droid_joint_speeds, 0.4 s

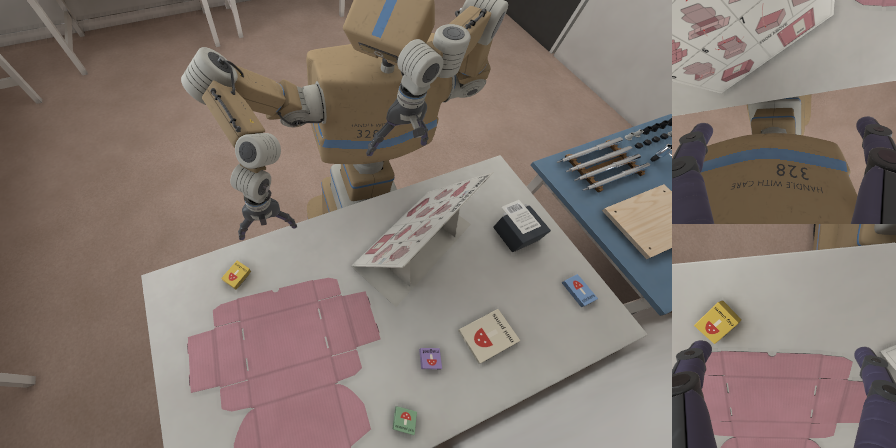R joints -15 139 17 110 -62 39 46, 340 -429 196, 0 0 -100, 0 100 0, 126, tips 0 -74 146, 0 74 147. L joints 166 -19 -134 66 24 89 -17, 279 -54 377, 0 0 -100, 0 -100 0, 126, tips 0 75 146, 0 -74 147. Torso joints 404. Base. Camera 802 -374 1023, -46 14 -88, 26 97 2

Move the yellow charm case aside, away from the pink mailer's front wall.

[0.00, 0.00, 0.00, 0.00, 0.00, 0.00, 0.00, 0.00, 0.000, 0.000, 0.000, 0.000, 0.000, 0.000, 0.00, 0.00, 0.00, 0.00, 0.00, 0.00, 0.00, 0.00, 0.000, 0.000, 0.000, 0.000, 0.000, 0.000, 0.000, -0.003, -0.237, 0.049]
